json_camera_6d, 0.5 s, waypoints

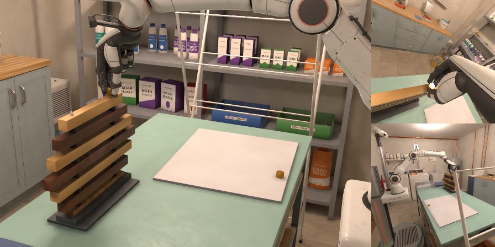R -209 -99 1282, -4 94 33, -49 -31 81, 15, tips 21 48 176, 34 84 178, 9 83 178, -14 60 80, -31 59 73. Base. Camera 664, 2 -94 -34
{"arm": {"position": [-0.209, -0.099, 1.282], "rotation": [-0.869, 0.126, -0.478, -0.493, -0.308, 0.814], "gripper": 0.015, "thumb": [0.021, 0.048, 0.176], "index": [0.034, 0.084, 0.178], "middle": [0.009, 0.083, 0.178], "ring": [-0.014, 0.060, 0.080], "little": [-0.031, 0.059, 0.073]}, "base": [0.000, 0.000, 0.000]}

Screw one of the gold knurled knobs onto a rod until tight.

{"arm": {"position": [-0.211, -0.098, 1.280], "rotation": [-0.995, 0.004, -0.103, -0.098, -0.346, 0.933], "gripper": 0.000, "thumb": [0.024, 0.057, 0.174], "index": [0.033, 0.079, 0.176], "middle": [0.008, 0.079, 0.176], "ring": [-0.014, 0.061, 0.079], "little": [-0.030, 0.059, 0.073]}, "base": [0.000, 0.000, 0.000]}
